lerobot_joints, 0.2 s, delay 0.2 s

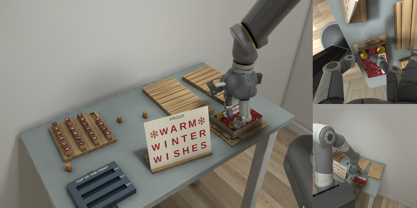R joints 20 9 -38 139 0 39 -2, 246 -284 81, 0 0 -100, 27 -96 1, 30, tips 0 -28 175, 30 125 157, 0 26 178, -30 123 159. Torso joints 698. Base. Camera 445 464 692, 5 -80 -60, -100 -4 -2
{"j1.pos": 20.3, "j2.pos": 9.1, "j3.pos": -38.1, "j4.pos": 139.2, "j5.pos": 0.2, "j6.pos": 39.1, "j7.pos": -2.5, "grip.pos": 20, "thumb_x.pos": 0.0, "thumb_y.pos": -27.5, "thumb_z.pos": 175.5, "index_x.pos": 30.3, "index_y.pos": 124.6, "index_z.pos": 157.1, "middle_x.pos": 0.0, "middle_y.pos": 25.5, "middle_z.pos": 178.2, "ring_x.pos": -30.3, "ring_y.pos": 122.9, "ring_z.pos": 158.6, "t1.pos": 698.4, "forward.pos": 0.0, "left.pos": 0.0, "turn_left.pos": 0.0}

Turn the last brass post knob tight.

{"j1.pos": 28.5, "j2.pos": 10.2, "j3.pos": -29.4, "j4.pos": 139.1, "j5.pos": -0.4, "j6.pos": 37.9, "j7.pos": -47.7, "grip.pos": 20, "thumb_x.pos": 0.0, "thumb_y.pos": -27.7, "thumb_z.pos": 175.4, "index_x.pos": 30.3, "index_y.pos": 126.0, "index_z.pos": 156.4, "middle_x.pos": 0.0, "middle_y.pos": 25.8, "middle_z.pos": 178.3, "ring_x.pos": -30.3, "ring_y.pos": 124.7, "ring_z.pos": 157.0, "t1.pos": 698.4, "forward.pos": 0.2, "left.pos": 0.0, "turn_left.pos": 0.0}
